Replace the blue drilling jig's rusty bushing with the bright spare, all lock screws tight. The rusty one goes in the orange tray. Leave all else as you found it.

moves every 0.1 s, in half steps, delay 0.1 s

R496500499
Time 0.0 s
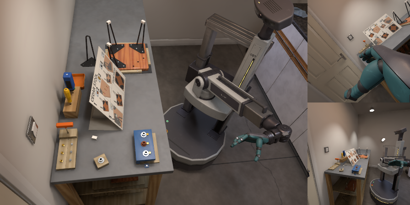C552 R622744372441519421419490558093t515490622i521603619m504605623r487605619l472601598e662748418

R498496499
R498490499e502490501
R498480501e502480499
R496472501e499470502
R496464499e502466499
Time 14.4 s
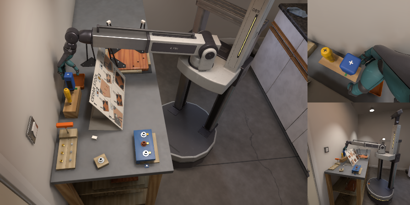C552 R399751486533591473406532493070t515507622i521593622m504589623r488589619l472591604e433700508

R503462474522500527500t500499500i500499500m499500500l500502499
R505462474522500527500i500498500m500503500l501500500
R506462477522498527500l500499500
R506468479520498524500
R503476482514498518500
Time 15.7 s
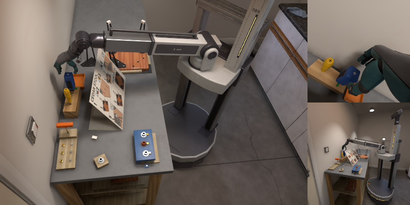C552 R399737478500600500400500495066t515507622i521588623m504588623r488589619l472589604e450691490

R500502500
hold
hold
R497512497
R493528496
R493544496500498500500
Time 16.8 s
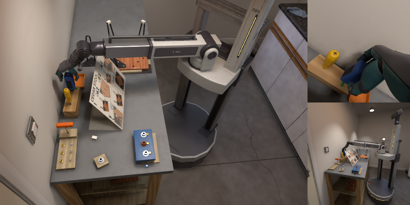C552 R398752478500600500400500494066t515507622i521588623m504588623r488589619l472589604e449704490

R501514498
R498504499
hold
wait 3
R501498498
hold
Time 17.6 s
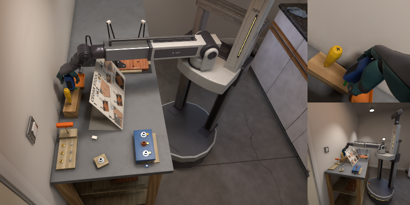C552 R398756478500600500400500494066t515507622i521588623m504588623r488589619l472589604e449708490

hold
hold
Rt500502500i500494500m500496500r500497500l500503499
Rt500504500i500492500m500495500r500495500l500502500
Ri500492500m500495500r500495500l500502500
Rt500503500i500493500m500495500r500495500
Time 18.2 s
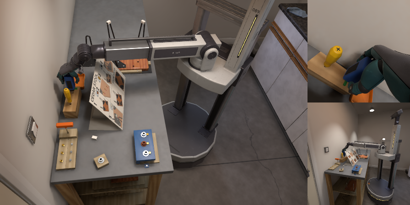C552 R398756478500600500400500494058t515510622i521581623m504584623r488585619l472591603e450707490

Rt500502500i500494500m500495500r500495500l500497501
Rt500502500i500495500m500495500r500495500l500496501
Rt500503500i500496500m500495500r500495500
Rt500503500i500497500m500495500r500495500l500499500
Rt500504500i500501500m500495500r500495500l500502500
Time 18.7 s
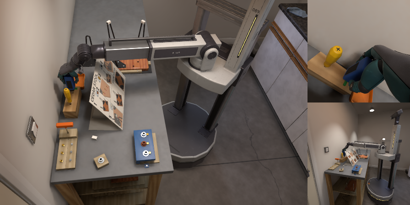C552 R398756478500600500400500494047t515514622i521574623m504577623r488577620l472587604e449707490

Rt500504500m500495500r500495500
Rm500495500r500495500
Rt499503500i500501500m500501500r500495500l500497501
Rt499503500m500501499r500499500l500496501
R501500498t500504500i500501500l500496501
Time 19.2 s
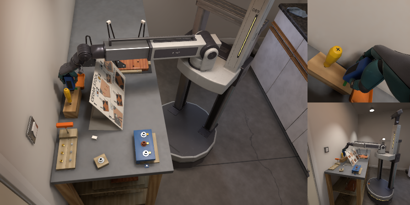C552 R398756478500600500400500494042t515518622i521575623m504574623r488572620l472588605e449707490

Rt501516496i500492499m500493498r500496499l500495501
Rt503533488i499482497m500488497r500494499l500493502
Rt505544478i499475494m500483495r501492498l501491502
Rt504543479r501492498l501490502
Rt503537484i500478495m501485496r501493498l500490501
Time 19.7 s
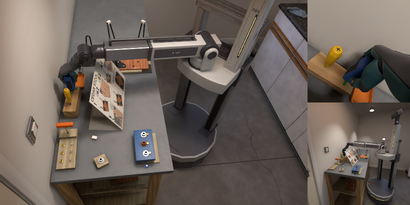C552 R398756478500600500400500494036t517523621i520574623m503573622r487571619l472577607e450707490

Rt501531489i500481497m501487497r501494499
Rt500531488r501495499
hold
hold
R499486498
R499472498
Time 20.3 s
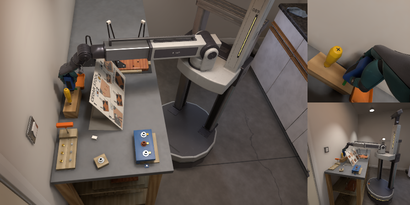C552 R398756478500600500400500494036t517522622i520574623m504572623r488571619l472569608e450707490

R499456498t499534486i500480495m501486496
R501444498t500538483i500478494m501485495r500494499
R501432498t501542480i500475494m501484495r500493498
R504424495t502543478i500474493m501483494r501492498
R524424482501500502500
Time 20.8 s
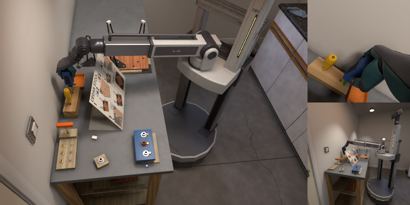C552 R398744478500600500400500494036t516522622i521573623m504572623r487571620l472569608e449697490

R547430465
R556434447499502504500
R550434433495502505500
R544434423493500502500
R537438419493498502500
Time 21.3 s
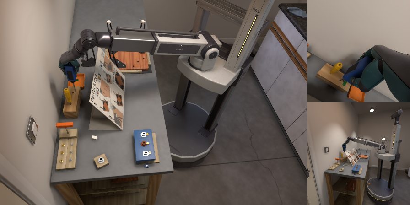C552 R408725467497600499400497495036t516522622i521573623m505572623r488571619l472569608e460682481

R534444416493498502500
R533448412491500502500
R533452410492500500500
R536456408492498500500
R540462409492498500500
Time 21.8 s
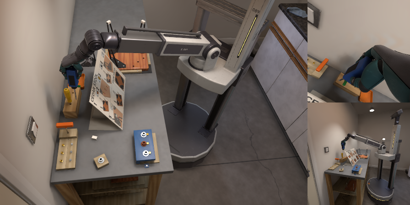C552 R418711444495600492400495495036t516522622i521573623m505572623r488571619l472569608e469670464

R548468409494498498500
R555476414496498499500
R563482416496498499500
R573494425499498498500
R579504433499498496500
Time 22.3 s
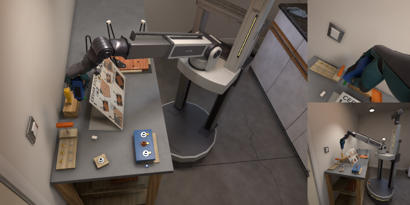C552 R432703420496599487400495494036t516522622i521573623m505572623r488571619l472569608e480664446

R587512441501498496500
R590518452503500497500
R596526462505500497500
R595532472505498495500
R596536477505498495500
